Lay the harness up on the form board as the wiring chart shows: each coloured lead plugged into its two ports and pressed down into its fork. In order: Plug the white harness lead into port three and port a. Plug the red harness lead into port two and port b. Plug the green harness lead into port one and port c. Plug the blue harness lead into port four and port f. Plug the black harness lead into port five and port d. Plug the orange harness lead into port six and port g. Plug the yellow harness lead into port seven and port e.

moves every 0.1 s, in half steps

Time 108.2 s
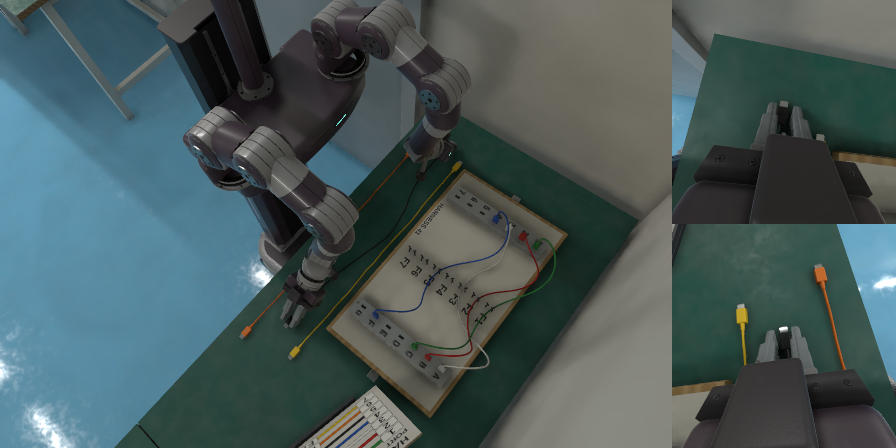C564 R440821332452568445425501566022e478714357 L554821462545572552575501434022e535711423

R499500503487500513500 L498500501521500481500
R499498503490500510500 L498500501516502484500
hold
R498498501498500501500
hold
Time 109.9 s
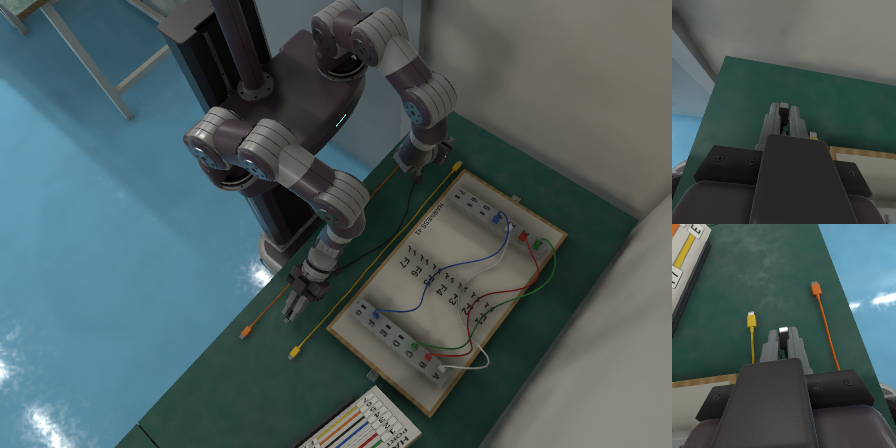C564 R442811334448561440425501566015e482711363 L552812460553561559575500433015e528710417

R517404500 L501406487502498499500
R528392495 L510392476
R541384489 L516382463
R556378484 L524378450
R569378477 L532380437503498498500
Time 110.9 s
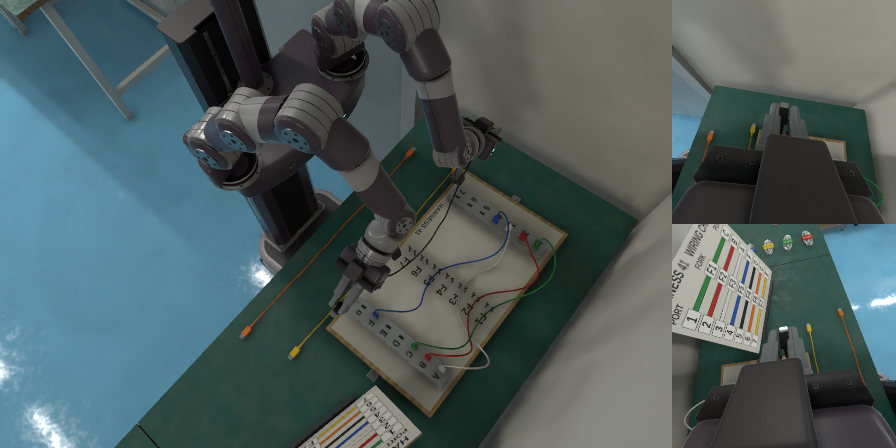C564 R480753320447561441425500566015e475663374 L572754424552560560575500434015e517663423

R589454447 L562456420
R575472450 L557472435
R557486456 L552486448
R545494463 L544494461
R533496470 L533498470
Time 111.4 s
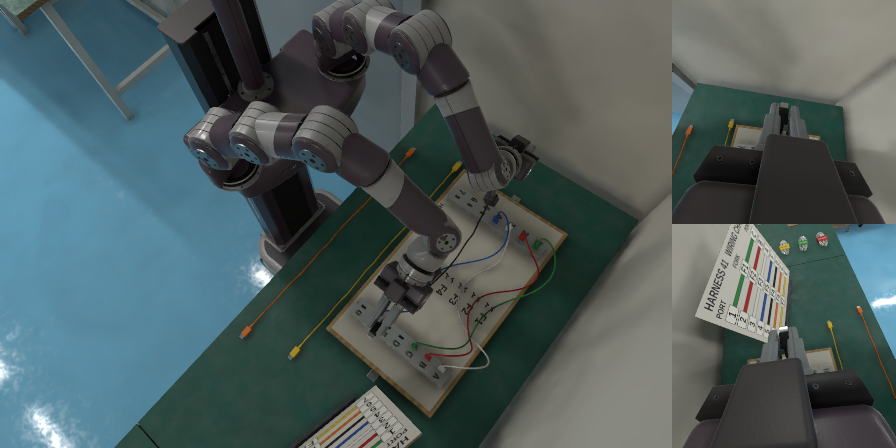C564 R498748308447560441425499566015e480671370 L586749408553560560575500434015e522671418

R520498479 L521500481
R511498488 L512498489500500500500
R505498497 L505498497
hold
R498500501
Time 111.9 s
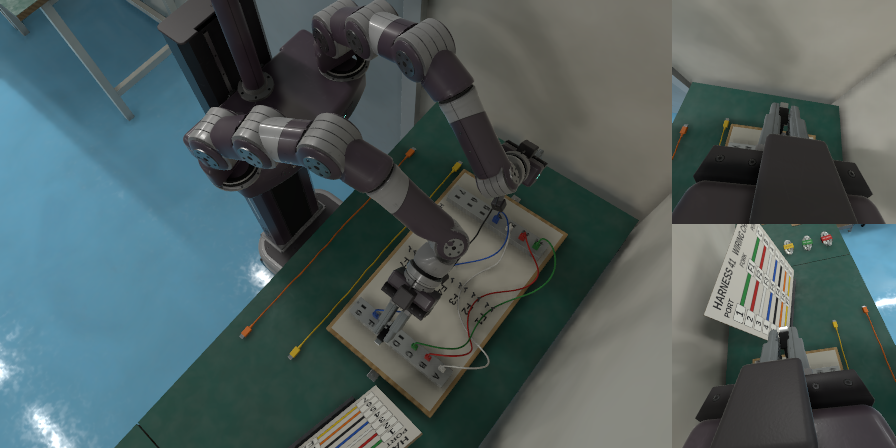C564 R500748306447560440425500566015e481675369 L589749406553560560575500434015e523675417

hold
hold
hold
hold
hold
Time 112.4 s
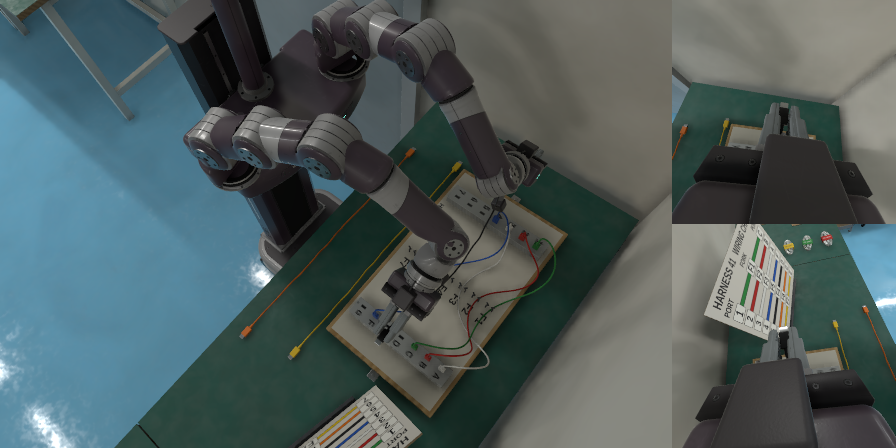C564 R500748305447560440425500566015e481675369 L589749406553560560575500434015e523675417

hold
hold
hold
hold
R498506501 L498506501
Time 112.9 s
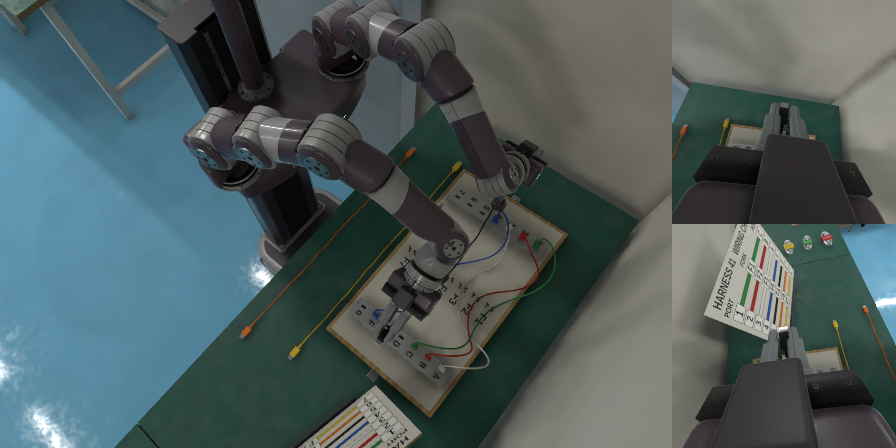C564 R500749305447560440425500566015e481675369 L589749406553560560575500434015e523675417

R498516501 L500514500
R500526500 L500524500
R500532500 L500532500
R498542501 L498544501
R498550501 L497550499
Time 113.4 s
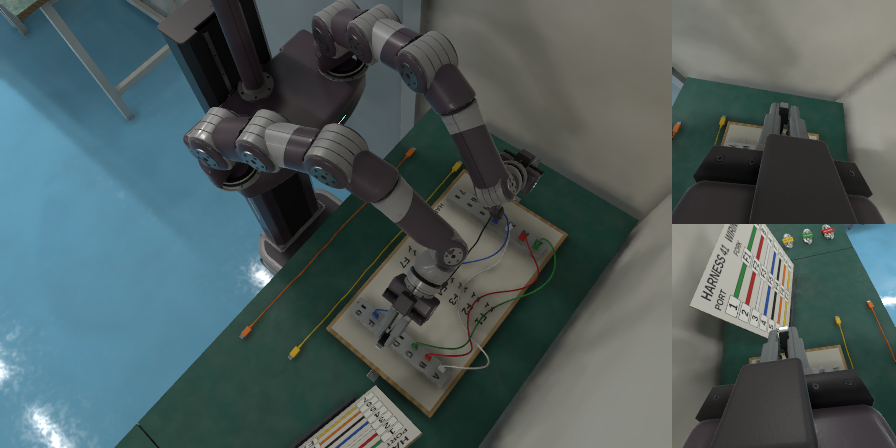C564 R500758305447560440425500566015e484680367 L589759406552560561575500434015e525680415

R499558503 L496558501
R501560504499500498500 L496560501499500498500
R500554507493506490500 L494554499492494491500
R503544508487516480500 L490544500482484483500
R502534511474534462500 L481534503465468470500
